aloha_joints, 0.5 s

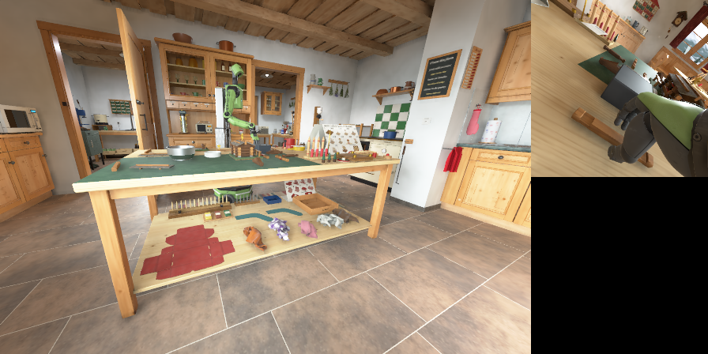R joints -4 35 77 -56 69, 404 -503 788, 0 -1 -100, 48 -88 1, 37, tips 15 21 124, 24 73 125, 6 73 125, -10 40 66. Torso joints 812. Base. Camera 715 -2225 988, -12 95 -27, 99 13 2
[-0.077, 0.608, 1.340, -0.985, 1.208, 0.38, 0.015, 0.021, 0.124, 0.024, 0.073, 0.125, 0.006, 0.073, 0.125, -0.010, 0.040, 0.066, 0.812, 0.000, 0.000, 0.000]

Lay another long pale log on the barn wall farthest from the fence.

[-0.061, 0.594, 1.288, -0.943, 1.199, 0.34, 0.016, 0.023, 0.124, 0.023, 0.071, 0.125, 0.006, 0.071, 0.125, -0.010, 0.040, 0.067, 0.812, 0.000, 0.000, 0.000]
